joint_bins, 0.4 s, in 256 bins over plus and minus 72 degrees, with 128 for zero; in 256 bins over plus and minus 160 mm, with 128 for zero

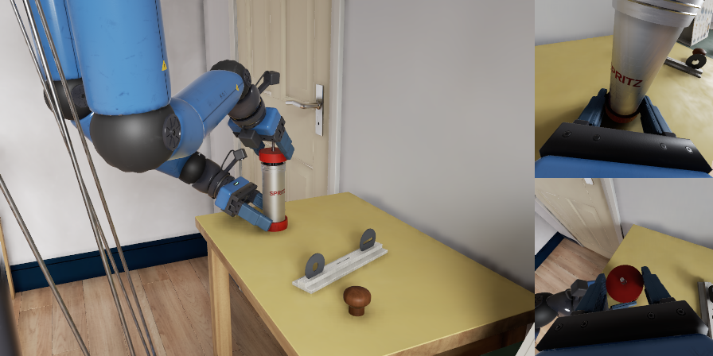R joints -46 -2 102 -12 -57 -163, 459 113 175, 61 37 -70, 51 -86 0, 60. L joints 14 -4 64 77 -59 67, 453 116 20, 53 -73 -42, -81 -59 0, 59. Torso joints 830. Camera -35 -749 421, 46 84 -30, 87 -49 -2

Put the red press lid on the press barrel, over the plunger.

128 128 124 128 132 129 143 128 128 128 128 128 128 117 128
